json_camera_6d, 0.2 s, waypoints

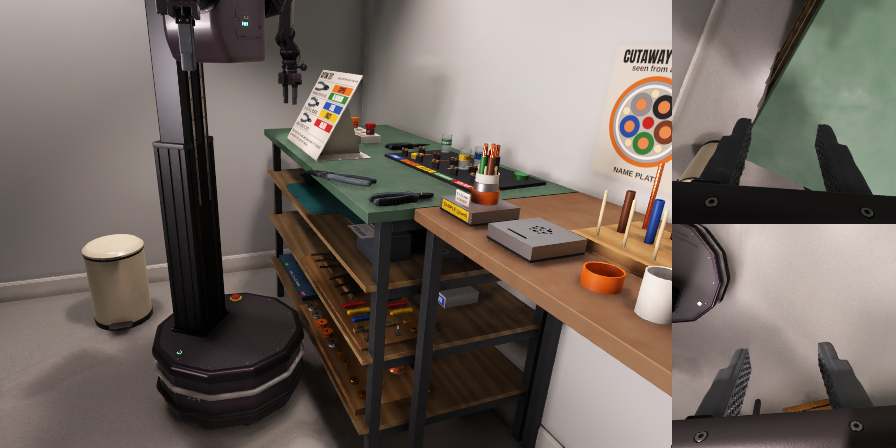R -259 -283 816, -2 94 35, 23 34 -91, 52. L -205 -549 2074, -2 94 35, 69 27 -67, 50. Base. Camera 1187, 2 -94 -35
{"right": {"position": [-0.259, -0.283, 0.816], "rotation": [0.974, -0.060, 0.218, 0.225, 0.343, -0.912], "gripper": 0.052}, "left": {"position": [-0.205, -0.549, 2.074], "rotation": [0.722, -0.229, 0.653, 0.691, 0.268, -0.671], "gripper": 0.050}, "base": [0.000, 0.000, 0.000]}

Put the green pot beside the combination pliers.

{"right": {"position": [-0.259, -0.284, 0.816], "rotation": [0.974, -0.061, 0.217, 0.225, 0.342, -0.912], "gripper": 0.052}, "left": {"position": [-0.205, -0.549, 2.074], "rotation": [0.722, -0.230, 0.653, 0.691, 0.268, -0.671], "gripper": 0.050}, "base": [-0.002, 0.003, 0.125]}
